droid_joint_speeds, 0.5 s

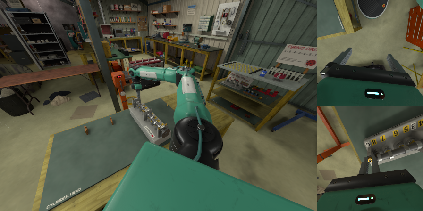R joints 94 77 -101 72 -87 84 127, 548 -687 181, 0 0 -100, -74 67 0, 11. L joints 159 56 -115 110 -43 110 -91, 377 297 575, -1 0 -100, -57 82 0, 110. Torso joints 724. Base. Head -66 38. Camera 89 -79 667, 32 -71 -62, -91 -41 0

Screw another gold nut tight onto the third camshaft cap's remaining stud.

[0.10, 0.00, -0.12, 0.01, 0.02, -0.02, 0.55, 0.76, 0.00, 0.00, 0.01, -0.01, 0.00, 0.01, 0.00, 0.00, -0.003, 0.000, 0.000, 0.000, 0.00, 0.00]
